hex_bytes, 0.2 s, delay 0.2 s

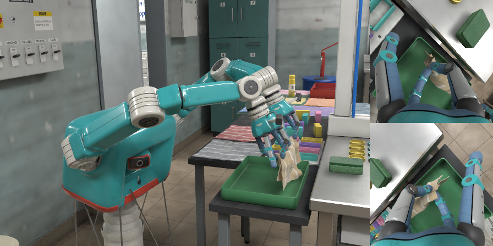R 258 372 1085, 41 89 -18, -82 45 36, 0, tips 0 -6 121, 83 0 119, 0 8 121, -75 0 122. L 345 372 1279, 42 89 -18, 81 -45 -37, 0, tips 0 5 122, 75 0 122, 0 -8 122, -75 0 122. Base. Camera 509, -1 24 97, 100 3 0

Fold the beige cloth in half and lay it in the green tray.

805805847800800800FFF8008008008008008008008008008008008007FC7FF846800800800FFF800800800800800800800800800800800800800800800
